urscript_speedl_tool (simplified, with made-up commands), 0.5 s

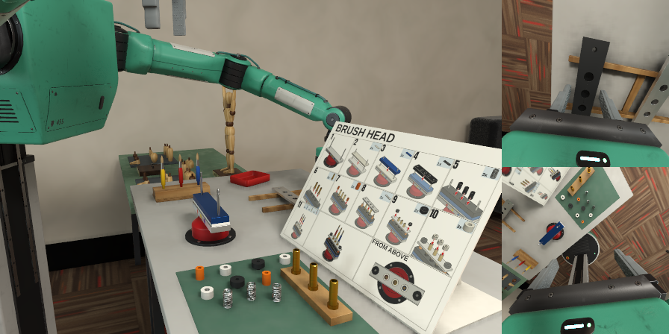R -134 -72 673, 0 100 0, -15 0 -99, 110. L 254 348 1181, 0 100 0, -94 0 -35, 56. Base. Camera 381, 0 24 97, 100 1 0

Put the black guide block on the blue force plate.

right: speedl(in_tool([0.000, 0.000, 0.000, 0.00, 0.00, 0.00]), a=5)
right: rq_move(0)
left: speedl(in_tool([0.000, 0.002, 0.010, 0.00, 0.00, 0.00]), a=5)
left: rq_move(219)
set_base([0.000, 0.000, 0.000])
